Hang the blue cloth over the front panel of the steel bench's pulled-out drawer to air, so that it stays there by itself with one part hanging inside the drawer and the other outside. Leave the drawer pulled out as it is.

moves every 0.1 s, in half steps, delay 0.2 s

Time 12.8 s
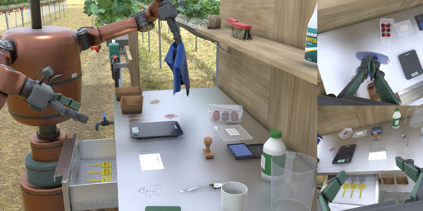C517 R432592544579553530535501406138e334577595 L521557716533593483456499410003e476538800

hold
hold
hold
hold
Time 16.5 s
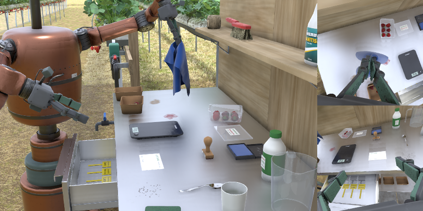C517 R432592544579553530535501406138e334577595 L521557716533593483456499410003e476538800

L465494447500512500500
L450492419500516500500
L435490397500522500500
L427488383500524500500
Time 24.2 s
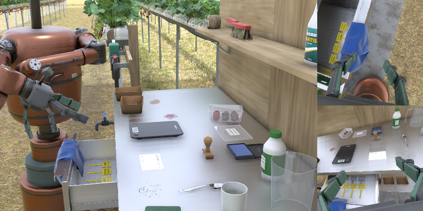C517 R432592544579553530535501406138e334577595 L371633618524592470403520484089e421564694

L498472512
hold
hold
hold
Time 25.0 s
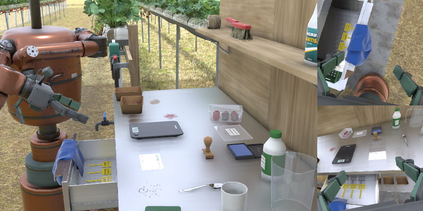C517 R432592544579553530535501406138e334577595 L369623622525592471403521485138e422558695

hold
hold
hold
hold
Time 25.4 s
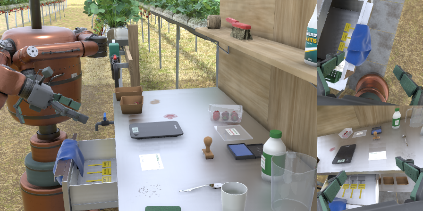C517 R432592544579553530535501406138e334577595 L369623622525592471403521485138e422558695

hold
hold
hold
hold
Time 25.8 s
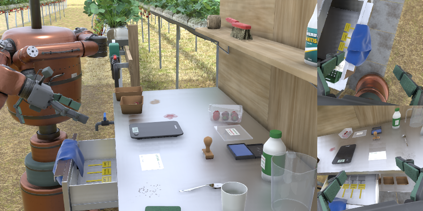C517 R432592544579553530535501406138e334577595 L369623622525592471403521485138e422558695

done
